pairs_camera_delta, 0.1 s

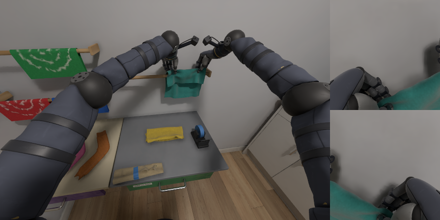R 194 -231 638, -25 63 73, -14 -77 62, 2, tips 16 40 123, 21 58 125, 4 57 125, -12 58 121, -28 54 109. L 55 -217 622, 20 59 78, 14 77 -62, 1, tips 17 -41 122, 21 -58 125, 4 -57 124, -12 -58 121, -28 -56 109. Base. Head 0 39. Camera 1406, 0 -78 -63

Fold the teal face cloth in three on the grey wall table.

R: position x=+1 y=-3 z=-4 rotation rx=+0.5 ry=+0.0 rz=+0.0 grip=-2 thumb thumb_x=+1 thumb_y=+17 thumb_z=-7 index index_x=+0 index_y=-10 index_z=-4 middle middle_x=+0 middle_y=-5 middle_z=-3 ring ring_x=+0 ring_y=+1 ring_z=+0 little little_x=+0 little_y=+0 little_z=+0 | L: position x=+0 y=-4 z=-4 rotation rx=+0.5 ry=+0.0 rz=+0.0 grip=-1 thumb thumb_x=+1 thumb_y=-14 thumb_z=-6 index index_x=-1 index_y=+11 index_z=-4 middle middle_x=+0 middle_y=+4 middle_z=-2 ring ring_x=+0 ring_y=+0 ring_z=+0 little little_x=+0 little_y=+1 little_z=+0 | base forward=+0 left=+0 turn_left=+0.0
